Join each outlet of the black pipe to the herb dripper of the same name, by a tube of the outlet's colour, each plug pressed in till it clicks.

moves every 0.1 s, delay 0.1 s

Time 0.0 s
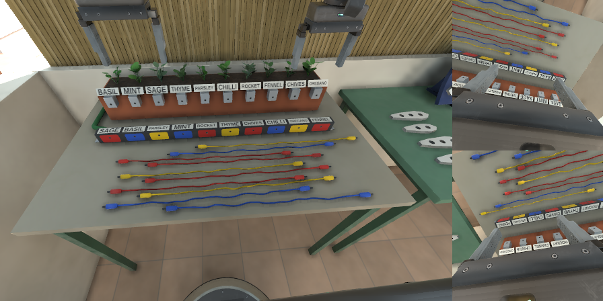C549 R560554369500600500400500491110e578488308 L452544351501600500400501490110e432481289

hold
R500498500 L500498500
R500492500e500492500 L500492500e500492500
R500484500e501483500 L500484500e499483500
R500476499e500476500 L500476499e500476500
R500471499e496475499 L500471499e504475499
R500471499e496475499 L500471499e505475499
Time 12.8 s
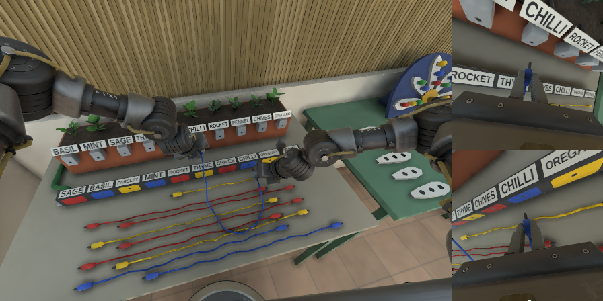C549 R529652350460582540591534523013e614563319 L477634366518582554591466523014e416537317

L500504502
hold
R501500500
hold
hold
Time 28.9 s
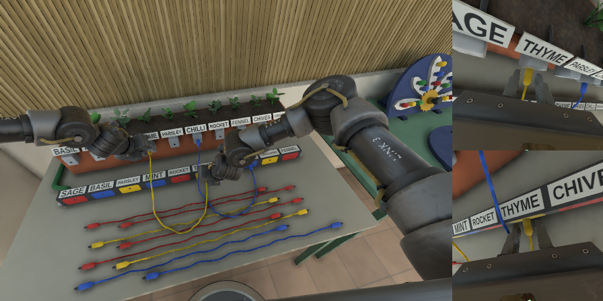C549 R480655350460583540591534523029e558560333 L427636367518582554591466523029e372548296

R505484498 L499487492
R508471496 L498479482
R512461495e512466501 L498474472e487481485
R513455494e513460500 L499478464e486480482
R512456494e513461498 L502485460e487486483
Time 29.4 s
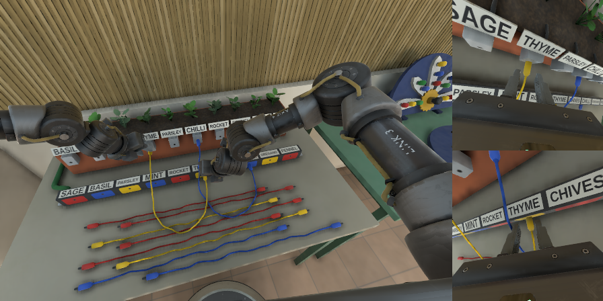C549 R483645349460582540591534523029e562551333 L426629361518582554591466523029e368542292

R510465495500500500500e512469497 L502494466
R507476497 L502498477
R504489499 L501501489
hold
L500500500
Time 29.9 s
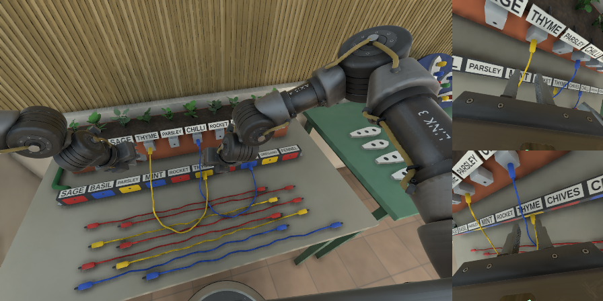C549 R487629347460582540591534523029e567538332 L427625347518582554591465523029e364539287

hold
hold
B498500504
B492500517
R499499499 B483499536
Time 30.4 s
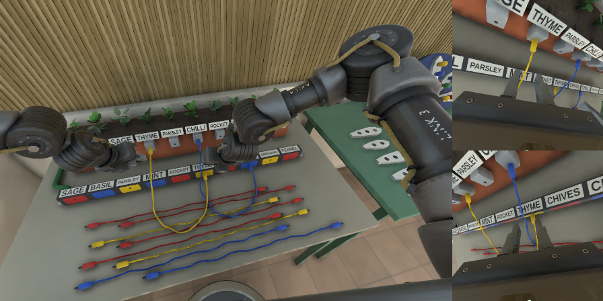C549 R487630347460582540591534523029e567537332 L427625347518583554591466523029e364539287

R498498497 L498499497 B476499553
B471498563
R498498497 L498498496 B469498566
L500499498 B470498563
B476499550
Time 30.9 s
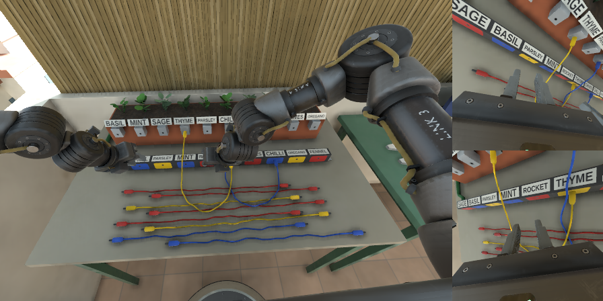C549 R487629347460582540591534523029e569537333 L427625347518582554591465523029e366539291

B483499536
L503501503 B492500518
R502502503
L502501504
R502501502
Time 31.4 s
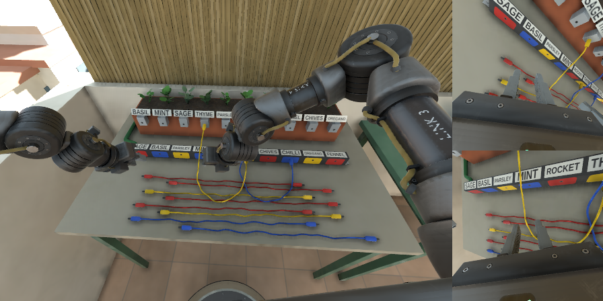C549 R487629347460582540591534523029e566537332 L427625347518582554591465523029e364539286

R501499499
hold
hold
hold
hold
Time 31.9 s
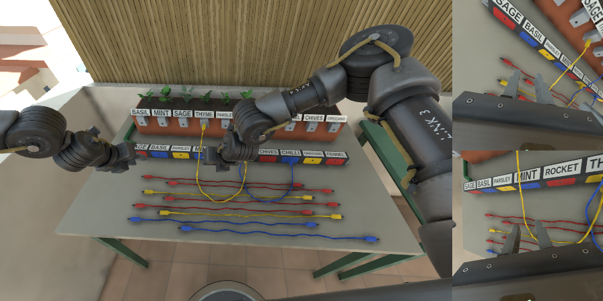C549 R487629347460582540591534523029e567537332 L427625347518582554591465523029e364539287

hold
L500500499
R500500499500500500496 L500500499500500500496
R505500500500502500500 L501500500500499500500
R511500500500505499500 L503500501500497501500
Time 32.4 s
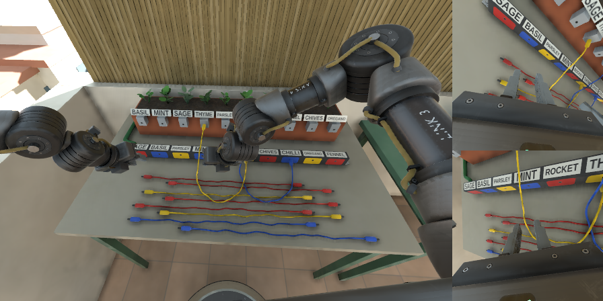C549 R487629347460582540591534523025e567537332 L427625347518582554591466523029e364539287

R521500500500510498500 L505501501500494502500
R529501500501515497500 L507502501499491503500
R536501500501518497500 L509504500499489503500
R539501499500520496500e493488498 L511504501499487503500
R540501499500520496500e490485497 L511505500498486504500
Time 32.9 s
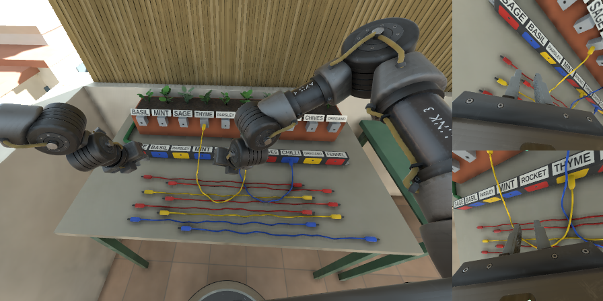C549 R500630347472583548595530502025e567535332 L430626347507583555588469535025e371537294

R540501499500520496500 L512504501498486504500
R540501498499520496500 L512504501498485504500
R540501498499520496500 L511503501499485503500
R541501498499521496500 L511504500498485503500
R541502497498521496500 L511505499498486503500
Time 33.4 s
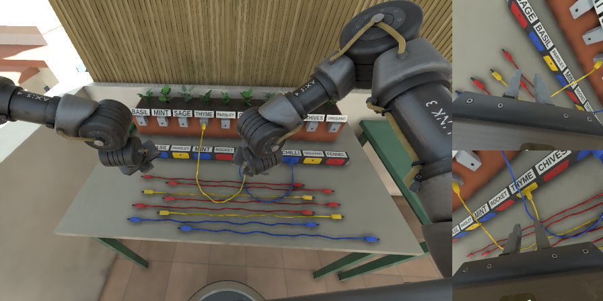C549 R520630346495585553592524469025e563530330 L436628348489585552578475557025e392532308

R540502497498521496500 L511506500497485503500
R540501497498520496500e502494499 L511506499497485503500e543499515
R540501496498520496500e504494499 L511506499497485503500
R541501496497520497500e509496499 L511506499497486503500e540499509
R540502495497520497500 L511507499497486503500e540497507
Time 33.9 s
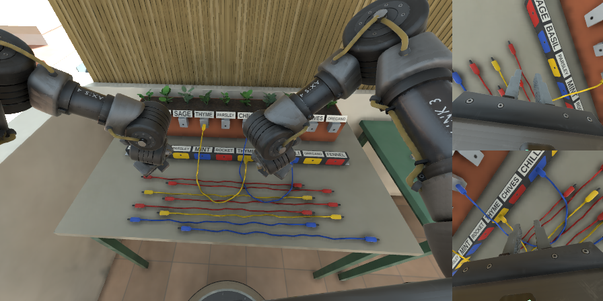C549 R540631345518586547577518438025e564527330 L441631347473586543562482576025e412532316

R539500496497520497500 L511507499497486502500e538499506
R539501495497520497500 L511508498496485502500
R539501496497520498500 L510508499496486502500e529507504
R539502495497520498500 L510510499496486502500e532506503
R539502495497520498500 L510509499497486502500e530506502
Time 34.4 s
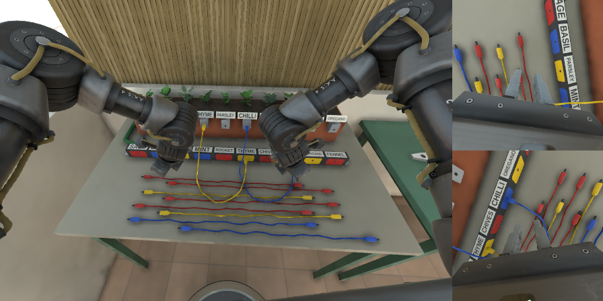C549 R560632342536587534552511415025e573527329 L447635347461587529542489590025e430533319

R538505495496520498500 L511509498497486501500e524511502
R536509495496520499500 L510510498496486501500e520515502
R535512495496520499500 L509510498496485501500e521513501
R533515494497520499500 L509510498496486501500e524507499
R531519494497519499500 L509510498497487500500e522509499
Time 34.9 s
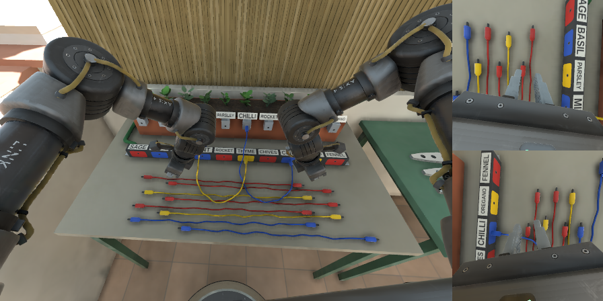C549 R578636340546588514520505402025e585530328 L451640346453588512519496598025e442539320

R528521495497518499500 L508510499497489500500e518510499
R523519496497514500500 L507510499498492500500e512514500
R517516498498509500500 L507510500499496500500e509513500
R510510499499504500500 L505506500e505508500
Le503503500
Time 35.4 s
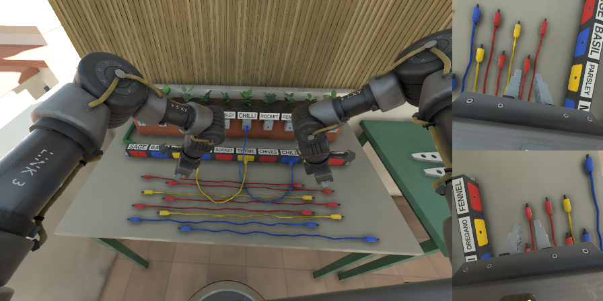C549 R590645338548588498496500400025e593538327 L455645345452588502505500600025e450544319

L500500499
hold
R500500500
hold
hold
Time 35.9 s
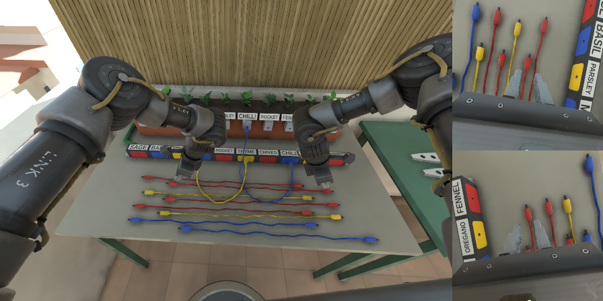C549 R590646338548588498496500400025e594539328 L456646345452588503505500600025e451545319

R500499501
hold
hold
hold
R504504499 L495504500
R510509499500501500500 L489508500
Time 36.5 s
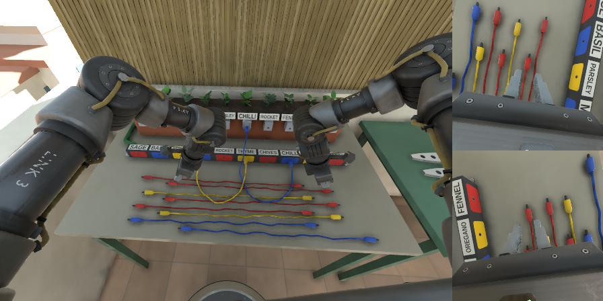C549 R590646338548588498496500400025e594539328 L456646345452588503505500600025e451545319

R517517498 L482517500
R519523498e516522496 L480522500500501500500
R515526497e516527496 L483526499
R509525499e509525498 L490525499
R504520500e502519500 L496519500
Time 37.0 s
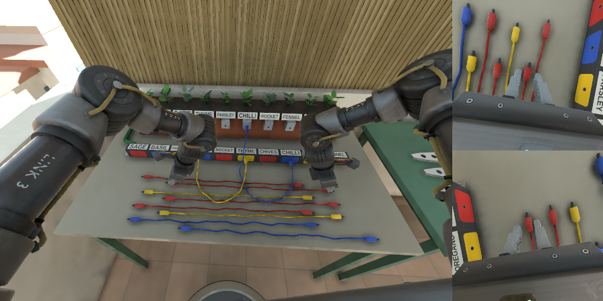C549 R597654337548588497495500400025e600546326 L448654345452588503505500600025e445550320

R502515499 L498515500
R500508500 L499508500500500500500
R499503500 L500504500
hold
hold
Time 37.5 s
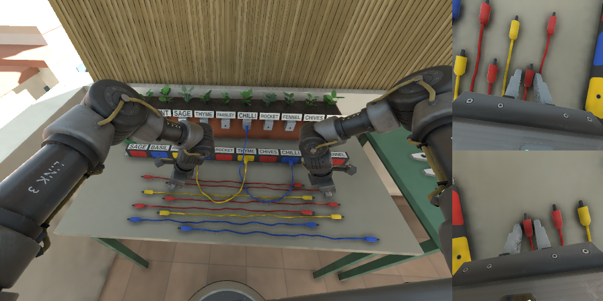C549 R598660337548588497495500400025e600552326 L447660345452588503505500600025e446556320

hold
R500500500500500500475 L500500500500500500475
hold
hold
hold
hold
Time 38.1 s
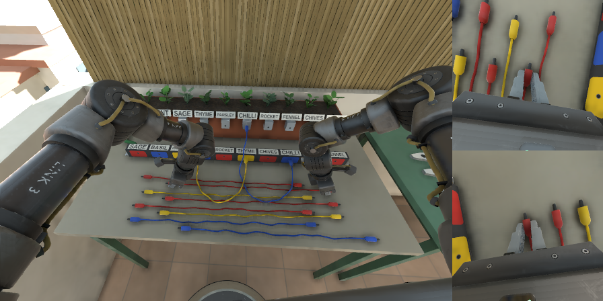C549 R598660337548588498495500400014e600552326 L447660345452588503505500600015e446556320

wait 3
R499492497 L501492497
R497482494 L503482494
R493467490 L505468490e497470500
R491456486 L506457485
R490449481 L507449480
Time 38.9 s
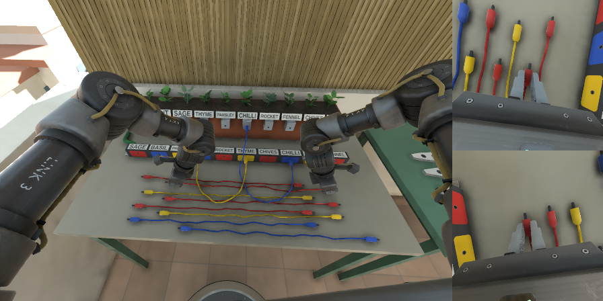C549 R597654335548588498495500400013e601548325 L448654343452588503506500600014e445550320

R490449476500500500500e499455494 L507449475500501500500e500450493
R489454473501496500500e490453495 L507455470500505500500e503451490
R487460473502490499500e486459496 L508462468501509500500e504457490
R482467488502485499500e480466498 L515467478502514500500
R475470508503482500500e472465498 L522469493504517500500
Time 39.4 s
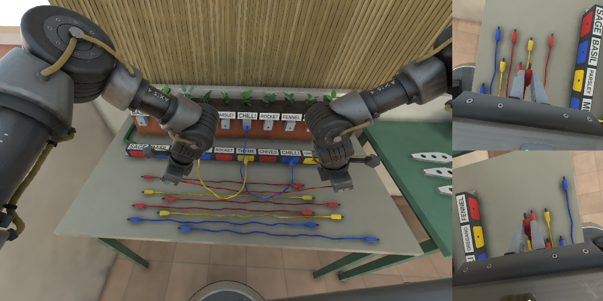C549 R592631324548588503501503400013e600527323 L452631331453588507512498599014e444527317

R473474523504481501500e473466496 L528472507504519499500
R473476528504480501500e481474495 L529474513504520499500
R473476530504479501500e489479494 L531473515504520498500
R473476529504480502500 L531474514504520498500
R472476529504480502500 L531474515504520497500
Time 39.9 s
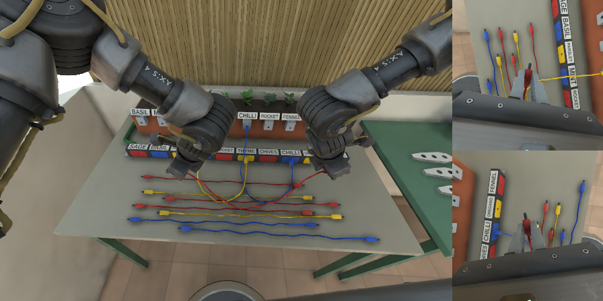C549 R580618331544587521530508405013e589512321 L463618332458587526540492591014e451514311

R472477529504480502500 L531477516504520497500
R472477530504480502500 L532483519503520497500
R472478530504480503500 L534492521503520497500
R472482533504480504500 L530507523503520497500
R472489534504480504500 L525521521503520496500
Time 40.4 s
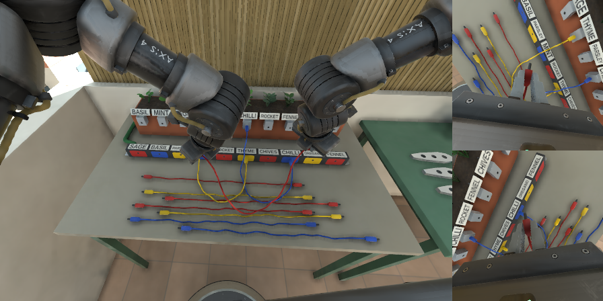C549 R565606348529587541563516424013e590506317 L481607341476587544570484570014e453507308

R474500536503480504500 L517532519503520496500
R476510536503480504500 L512536517503520496500
R481520535503480504500e527539509 L509538515502520495500
R486527532503479504500e531547508 L509538514502520495500
R491532528502480504500 L509538513501519495500e469540515
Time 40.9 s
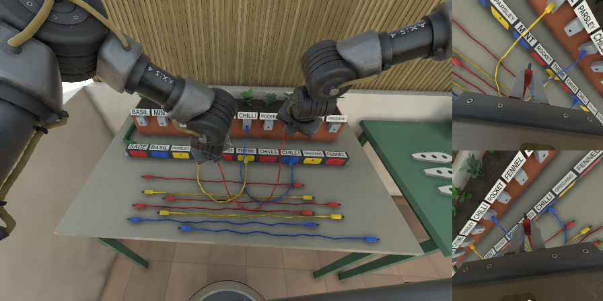C549 R553607365507585552583523450013e598514319 L490621351498585552588477541014e448519314

R492534526502480505500 L509538512501519496500e465544513
R491534525502480505500 L508538512501520495500e460550511
R491535526501480505500 L507539512501520495500e461551507
R491536527501482504500 L507541512500518495500e466553504
R493537526501485504500 L507541512500515496500e475551501
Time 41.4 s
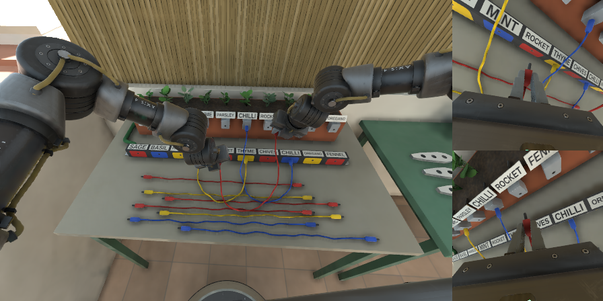C549 R548623379483584552593530481013e609534320 L495640357522584550595470510014e432541320

R494530521501490503500 L506535511500509497500e488540499
R496522515 L504526507e500526499
R498510507 L502513503
R500506501
L499500500500500500500
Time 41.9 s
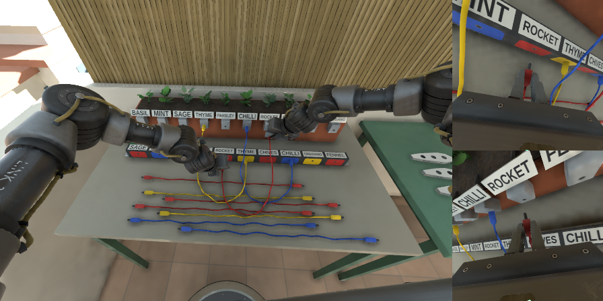C549 R546636388473582550594534496013e608546322 L497655362532583547594466496014e427558320

hold
hold
hold
hold
R499500499
hold
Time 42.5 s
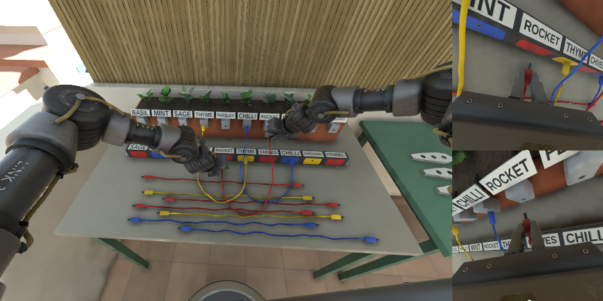C549 R546636389473582550594534495013e608546323 L497655362532583547594466496014e427558320

R499500499
hold
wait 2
R501500503 L501499504500501500500
R502500507 L502499509
R503500511 L503499513501501500500
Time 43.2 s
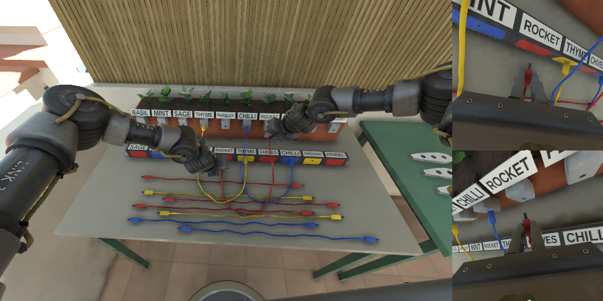C549 R545636388473582550594534495013e608546323 L497655362532583547594466496014e427558320

R503500513499500500500 L503499513
R502500514 L502499513
R501500513 L501499513
R501500512 L500500512
R500499512 L500499512
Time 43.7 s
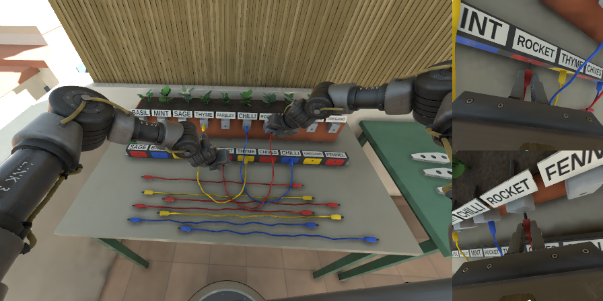C549 R547637395473583549594534495013e605547324 L498655369532582547594466495014e429559320

R501499513 L501499513
R501499514 L501499515
R501500514 L501499514e501508500
R501500515 L501499516e497508499
R500500512 Le497507499
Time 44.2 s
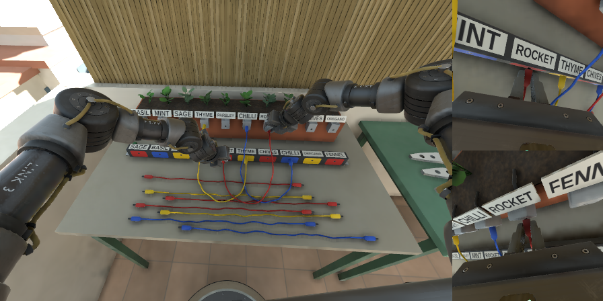C548 R547637399472584547594534495013e602548327 L499655373532583545594466495014e431561322

L501499512
R500500508 L501499507
R500500504 L501499503
R500500501 L500499500
R500500499 L500499498
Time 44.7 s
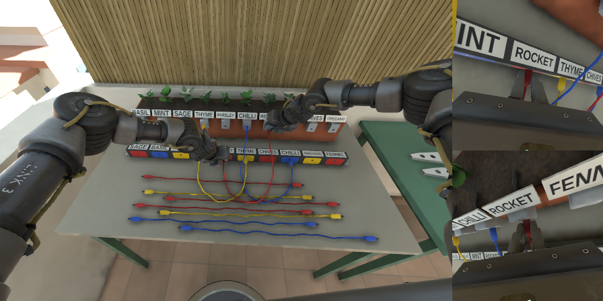C548 R547636399473584547594534495013e602548326 L499655373532583546594466495014e429562321

R500500499
R500500499
hold
hold
hold
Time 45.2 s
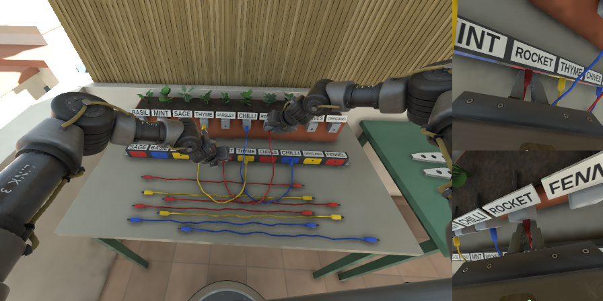C549 R547636398473583549594534495013e603548325 L498655372532582547594466495014e428562320

R500500499500500500516 L500499499500500500515
R500500500
R500499500 L500498500
R500497500 L500497499
R502492496 L498491499
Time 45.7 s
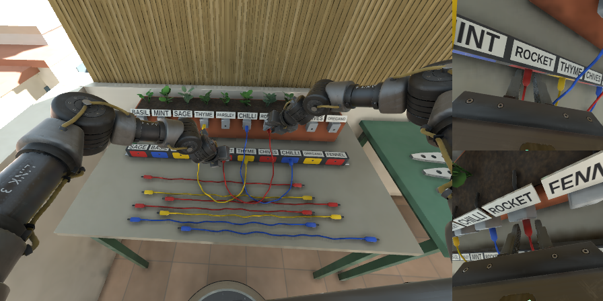C549 R547636398473583549594534495029e603548325 L499655372532582547594466495029e428562320

R504486492500501500500 L495485497500499500500
R507481486500506499500 L492475496500494501500
R509480480500511497500 L490469494500489502500
R510484476500516496500e503481496 L488467494500484504500e507472501
R511490475499518496500e497483499 L485469493500482504500e510472501
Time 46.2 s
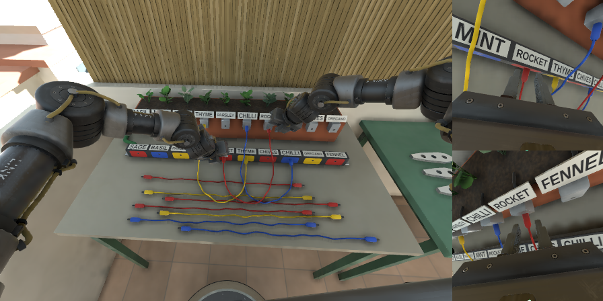C549 R549630393478583551594533488029e607543323 L496646371528583549594467502029e426555320

R510496475498519496500e491486502 L483473492499481504500
R511499474498519496500 L479476490499481504500
R510502473498519496500 L475482488498481505500
R510503472498519496500 L472486486498480505500
R509504472498519496500 L470491484498480504500
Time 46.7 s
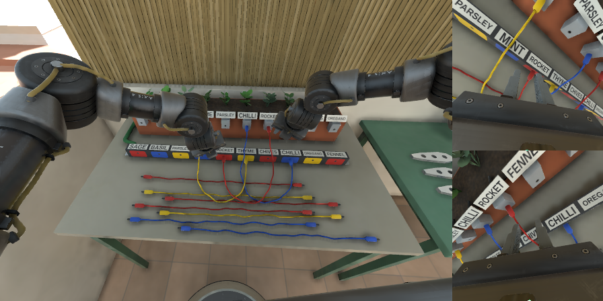C549 R555627381499585553587526459029e604536323 L487633366506584553591474532029e430543320

R510504472497520496500 L469496483498480504500e506490499
R509504472497520496500 L468500483498481504500e512487499
R509504472496519496496 L469501483497481504496e514482498
R509505471496519496500e472492507 L469502482497480504500e512484498
R510505471496520496500e469488506 L469502482497480503500e511485497
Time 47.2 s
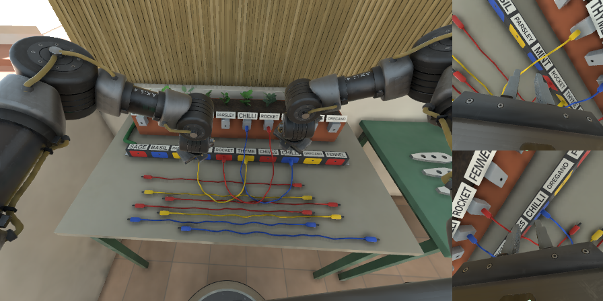C549 R560629367521586546570520432029e594535327 L472631358484586549577481561025e434537320

R509505471496520497500e469487505 L469502482496481503500e508487497
R509506471496519497500e473490503 L469502482496481503500e506488498
R509507471496519497500e478496503 L469503482496481503500e502494499
R509510471496519498500e480500503 L470507481496480502500e497501500
R508511472496520498500e483500503 L471509482496481502500e495504501
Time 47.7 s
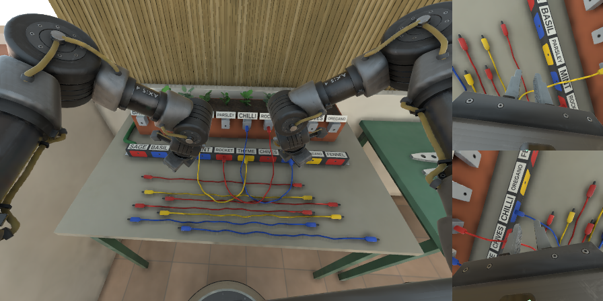C549 R564632353538587531545512411025e581530329 L456632350465587535554488584025e437531319

R506513473495519499500e487504503 L472511483496481502500e498501500
R506514474495519499500 L473514483495481502500e497505501
R506516474495519499500 L476516483496481501500
R506517476496518499500 L479518484496482501500
R505517479496516500500 L480518486496484501500
